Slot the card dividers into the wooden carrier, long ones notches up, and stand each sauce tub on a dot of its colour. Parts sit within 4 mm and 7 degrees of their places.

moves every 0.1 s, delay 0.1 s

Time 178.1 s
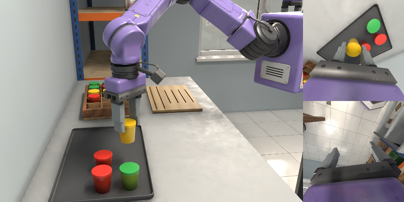C520 R679531631500600500415500447094e661464550 L483574417500600500435500424044e523490482

L475496573e512496544
L476499574500498500500e512499543
L477500574e513501541
L477500575500498500500e514501538
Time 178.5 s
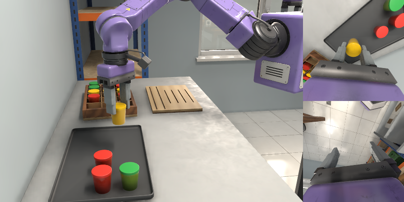C520 R678532631500600500415500447094e661464550 L475572439500600500437500422044e527488496

L478500575e514503536
L479500576501498500500e514504533
L481500576501498500500e514505532
L482500576e514506529
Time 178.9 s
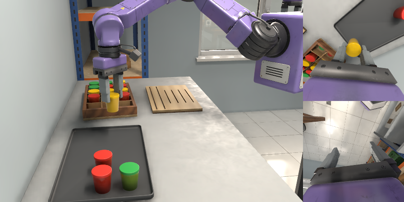C520 R678532631500600500415500447094e661464550 L468572462500600499439500421044e531488508

L483499576501498500500e513507527
L484500576e512508525
L485500577500498500500e511509523
L486500576e509510521
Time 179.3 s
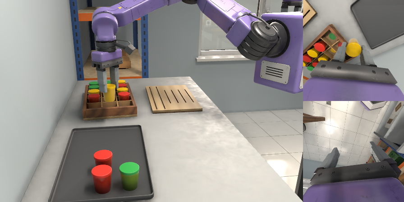C520 R678532631500600500415500447094e661464550 L463572485500600500440500420044e535491517

L487500575500498500500e507511519
L489502571e505512517
L491506562e502513514
L493510550501499500500e500514511
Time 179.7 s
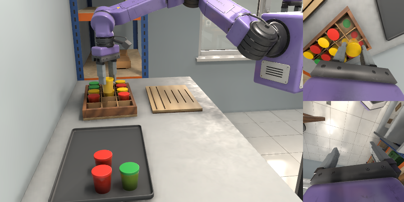C520 R678532631500600500415500447094e661464550 L459572508500600499442499419044e538494523

L495513532
L497513517
L499510506
hold
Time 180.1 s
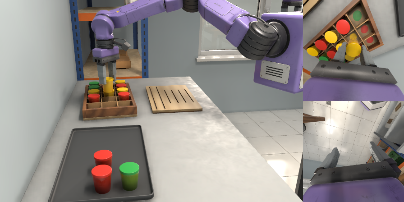C520 R678532631500600500415500447094e661464550 L457576518500600500442500418044e538498526

hold
hold
hold
L501509500
L502518499
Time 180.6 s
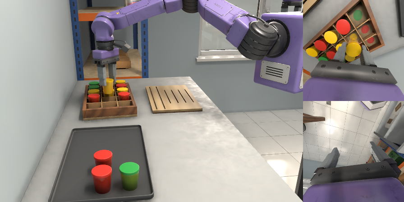C520 R678532631500600500415500447094e661464550 L457577518500600500442500418044e537499526

L502529499
L501534499
L501534499
L501528499e496515505
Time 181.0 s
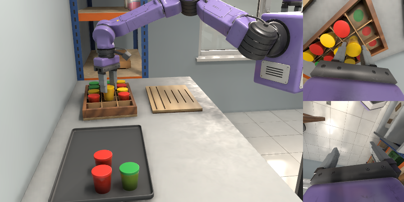C520 R678532631500600500415500447094e661464550 L458585518500600500442500418044e536501527

L501520500
L501511501500500500512
L500506501
L500502500
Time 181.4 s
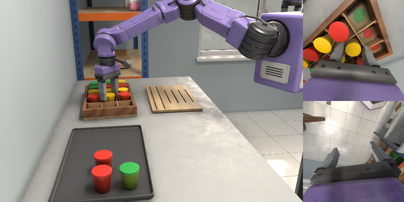C520 R678532631500600500415500447094e661464550 L458592518500600500442500418055e535505528

hold
hold
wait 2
L500488500
L501475498
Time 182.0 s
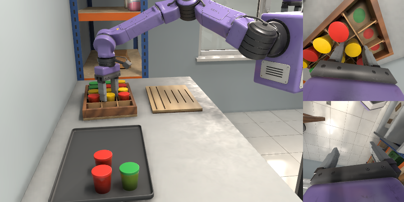C520 R678532631500600500415500447094e661464550 L458592518501600500442500418056e535506528

L503463486500499501500
L507459470500497500500e509474492
L511466452500496500500e507476490
L514476439500495500500e503479487
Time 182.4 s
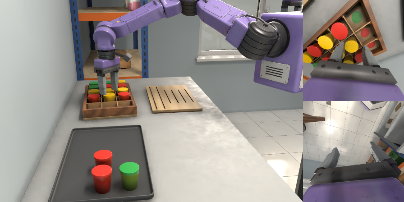C520 R678532631500600500415500447094e661464550 L459583515500600500443500418056e537500527

L516486431500495500500e500482485
L517491428500494500500e496484482
L517493426500494499500e493487480
L517494426499494500500e490489478
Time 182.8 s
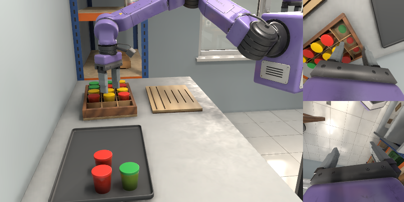C520 R678532631500600500415500447094e661464550 L463577496500600500447500415056e537494522

L517496426499494500500e488492476
L517497426499494500500e487493474
L518498426500494500500e485495471
L518499426500494500500e483497469
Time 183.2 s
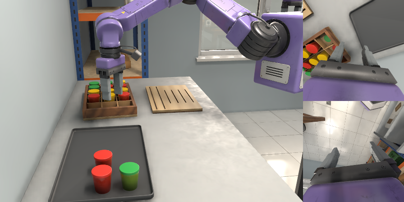C520 R679532631500600500415500447094e661464550 L468576473500600500453500412056e534491515

L518500426500494500500e482499466
L517500426499494500500e482501464
L517501426499494500500e482502461
L517502426499494500500e482504458
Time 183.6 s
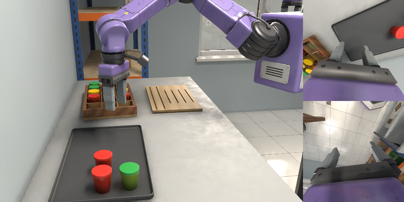C520 R679532631500600500415500447094e661464550 L473575453500600501458501409056e529490505

L518503426499494500500e483506455
L518504426499495500500e484509453
L518505426499495500500e485511451
L517506426500495500500e487514449
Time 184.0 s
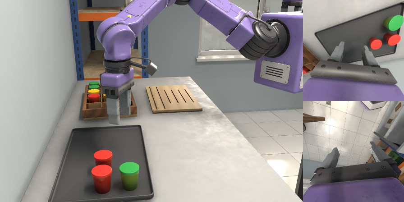C520 R678532631500600500415500447094e661464550 L478576427500600500465500407056e523491491

L517507428500495500500
L516509433500495500500
L513512443499495500500
L510514455499496500500
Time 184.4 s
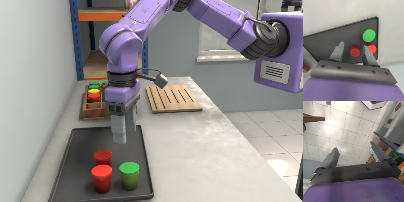C520 R678532631500600500415500447094e661464550 L483578405500600501470501405056e520495475

L506515471
L503514485
L502510494
hold
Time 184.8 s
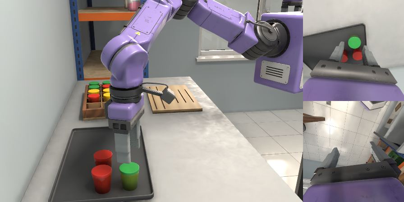C520 R678532631500600500415500447094e661464550 L486583394500600500473501404056e519500466

hold
hold
hold
L499509500500499500500
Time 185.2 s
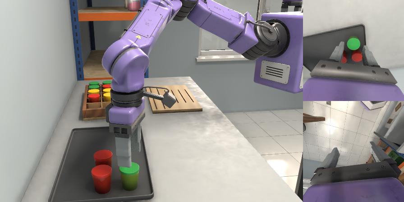C520 R679532631500600500415500447094e661464550 L486584393500600500473500404056e519501465

L499517500
L499523499
L500524500
L500520500
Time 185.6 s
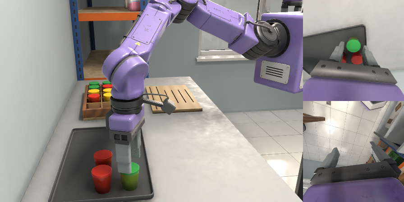C520 R678532631500600500415500447094e661464550 L486589393500600500474500404056e518502464

L500515500
L500509500
hold
hold
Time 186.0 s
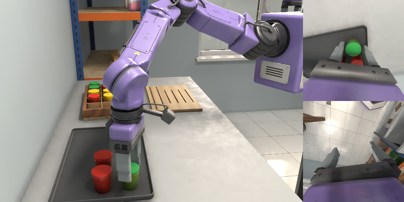C520 R678532631500600500415500447094e661464550 L486593393500600500474500404056e517504463

L500501500500500500486
L500500500
hold
hold
hold
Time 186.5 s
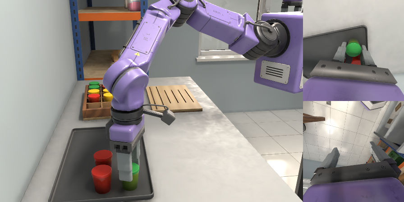C520 R679532631500600500415500447094e661464550 L486594393500600500474500404044e517504463

hold
L500487500e500497506
L500473501
L500453502
L499441508
L496445525500502500500
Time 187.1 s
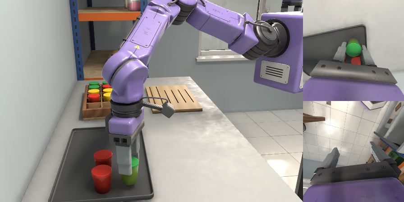C520 R678531631500600500415500447094e661464550 L486588393500600500474500404044e518502465

L491457545500504500500e509474542
L488475563500506500500e508478553
L486488573500506499500e509483558
L486496577500507499500e511486558
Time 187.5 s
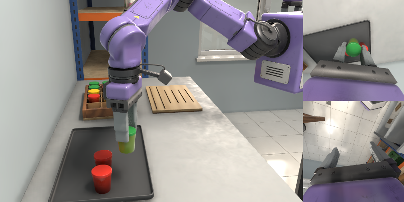C520 R679532631500600500415500447094e661464550 L484573403500600500471500404044e521494475

L487500578500507499500e514489556
L489501578500507500500e517491554
L489501579501507500500e520493552
L491501580501507500500e522494550
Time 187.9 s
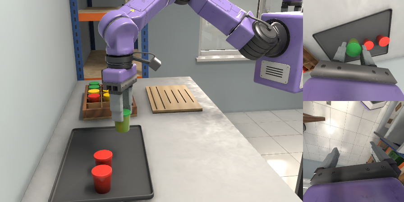C520 R678532631500600500415500447094e661464550 L480572424500600499465499406044e524490493

L491501580501507499500e523496547
L493501579500507499500e525497545
L494501579500507499500e526498542
L495501579500507500500e528499539
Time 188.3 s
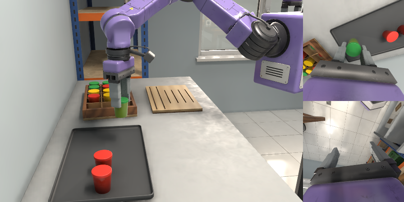C520 R678532631500600500415500447094e661464550 L476572451500600499457499410044e531489508

L496501580501507500500e528500536
L497500580501507500500e528502533
L498500579501507500500e528503530
L499501577501506500500e526504527
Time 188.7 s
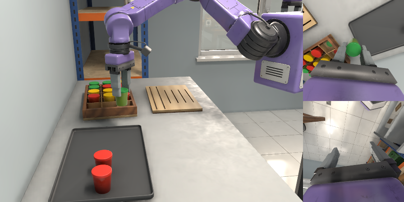C520 R678532631500600500415500447094e661464550 L475572475500600499451499413044e540488520

L499502573500506500500e523505524
L500506563500505500500e518506520
L500509551500505500500e512507515
L500513534e506508510
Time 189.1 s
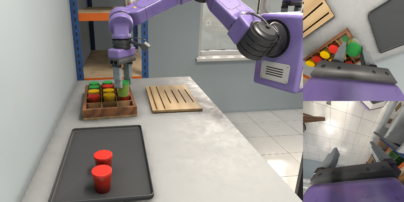C520 R678532631500600500415500447094e661464550 L474572496500600499446499416044e548490529

L500514518e501507506
L500510507501501500500e498505503
hold
hold
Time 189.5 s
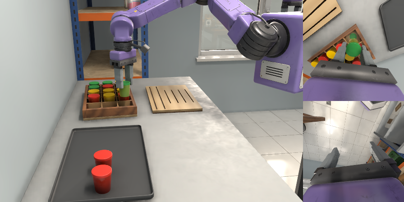C520 R678532631500600500415500447094e661464550 L474576506500600499443499418044e549492531

hold
hold
L501509499
L501519499
L502530499
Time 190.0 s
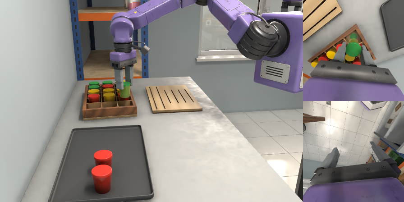C520 R678532631500600500415500447094e661464550 L475577506500600500443500418044e549492531

L501534499
L501533500e490516503
L500527500e491515503
L500519500
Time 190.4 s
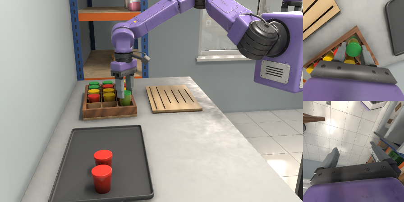C520 R678532631500600500415500447094e661464550 L475585506500600500443500418044e546496532

L500511500500500500512
hold
L500502500
hold
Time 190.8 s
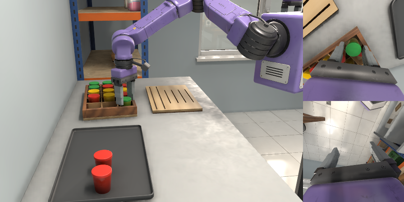C520 R678532631500600500415500447094e661464550 L475592506500600500443500418056e545499533

hold
hold
L501487500
L500475497
L499464483
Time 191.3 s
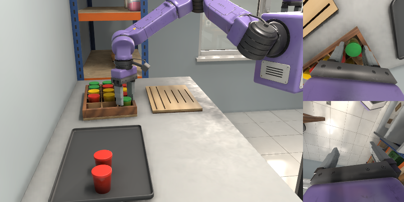C520 R678532631500600500415500447094e661464550 L475592506500600500443500418056e545499533

L498463465e498482486
L498471445e488486480
L496483432e479491475
L496492425e472495470
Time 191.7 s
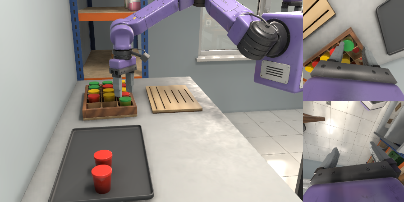C520 R679532631500600500415500447094e661464550 L474582501500600500443500418056e545493529

L495497423e469498467
L496499422e468500464
L496500422500501500500e468502461
L496500421e469504458
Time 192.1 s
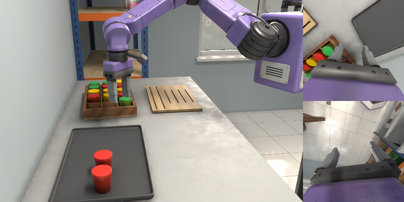C520 R678532631500600500415500447094e661464550 L473579475500600500443500418056e536492519

L496500421e470506455
L496500421
L496500421
L496500421
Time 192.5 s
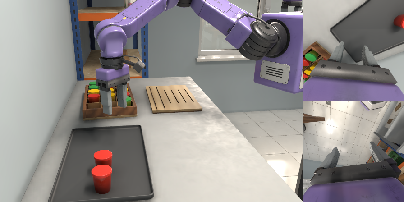C520 R678532631500600500415500447094e661464550 L471579451501600501442501419056e527493506

L496501421e478515445
L496501423
L496503427
L496506437
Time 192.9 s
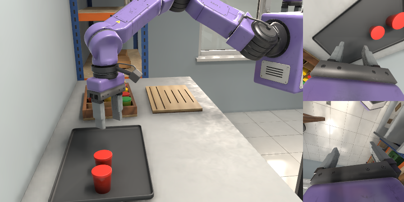C520 R679532631500600500415500447094e661464550 L470579427501600501442501419056e520497488

L497510449
L497512467
L498513482
hold
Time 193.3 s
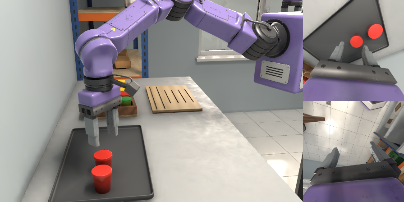C520 R678532631500600500415500447094e661464550 L469581411501600501442501419056e517502474

L500506498
L500502500
hold
hold
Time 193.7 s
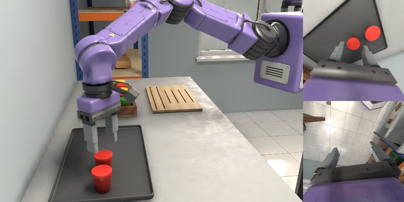C520 R678532631500600500415500447094e661464550 L469584408500600500442500419056e516503472

hold
L499508501
L499516501499500500500
L499522500
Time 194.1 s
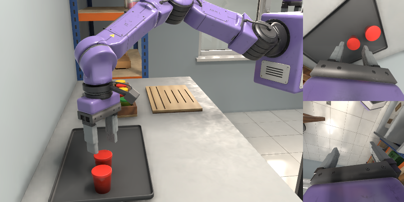C520 R678532631500600500415500447094e661464550 L469584408500600500442500419056e516504472

L500524500
L500520500
L500515501
hold
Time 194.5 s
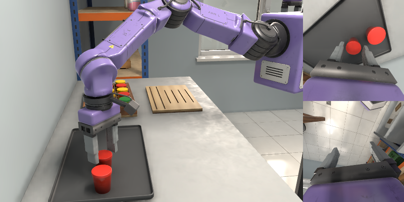C520 R678532631500600500415500447094e661464550 L468592408500600499442500419056e515506471

hold
hold
L500500500500500500486
hold
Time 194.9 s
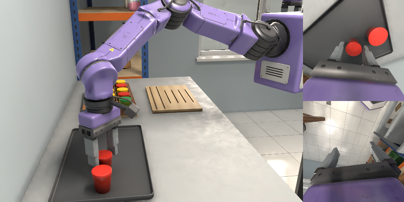C520 R678532631500600500415500447094e661464550 L468593408500600499442500419050e515507471

hold
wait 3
L501488500e500497504
L501474500e502492506
L500456501e505484509
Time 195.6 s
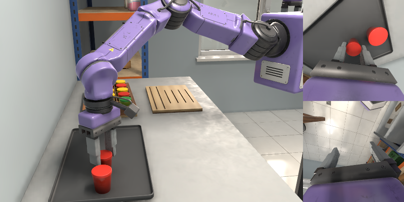C520 R678532631500600500415500447094e661464550 L468593408500600499442500419044e515507471

L500444506e508477511
L498446523e510474523
L497457542e511474535
L495473559e512478546
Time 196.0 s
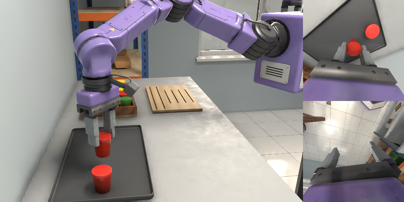C520 R678532631500600500415500447094e661464550 L468578410500600499442499419044e517501475

L494485569e513483551
L493494574e514487552
L493498576e515491551
L494500576e517493549
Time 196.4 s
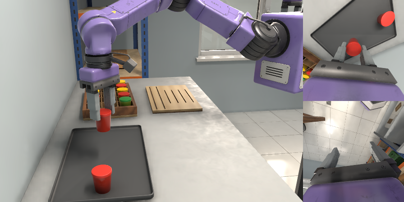C520 R678532631500600500415500447094e661464550 L467571428500600499442499419044e521495490

L494501576e518495546
L494501576e519497543
L494500576e520498540
L494500576e520500537
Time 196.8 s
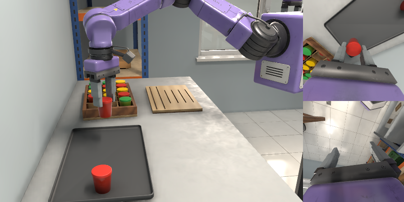C520 R678532631500600500415500447094e661464550 L464571452500600499442499419044e526493504

L494500575e520501534
L494500575e519502531
L494500575e518503528
L494501573e517505526
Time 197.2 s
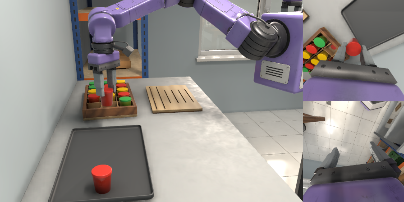C520 R678532631500600500415500447094e661464550 L462572475500600499442499418044e532493516

L494503569e514507522
L495506559e510508518
L496510547e506509514
L498512530
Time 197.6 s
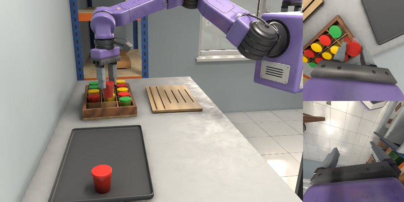C520 R678532631500600500415500447094e661464550 L461572494500600499442499419044e537495523

L499513516
L499509506
hold
L500502500
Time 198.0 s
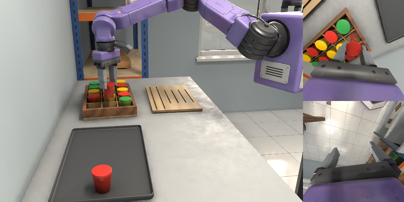C520 R678532631500600500415500447094e661464550 L460576504500600499442500418044e538498526

hold
hold
L501509499
L501519499501499500500
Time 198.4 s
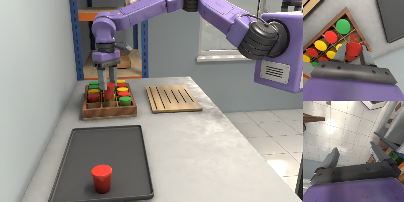C520 R678532631500600500415500447094e661464550 L460577504500600499442500419044e537498526

L501530499
L500535499e492517503
L500534499
L500529500
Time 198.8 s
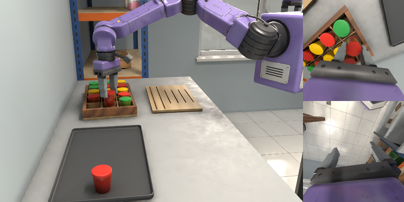C520 R678532631500600500415500447094e661464550 L460584504500600500443500418044e536501526

L500520500
L501512500500500501512
hold
hold
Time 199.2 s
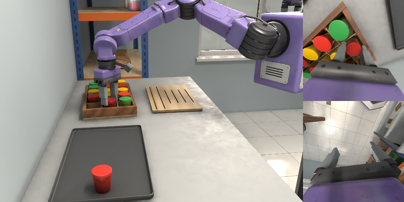C520 R678532631500600500415500447094e661464550 L460591504500600500443500418044e534504527

L500501500
hold
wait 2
L500488500
L500476498
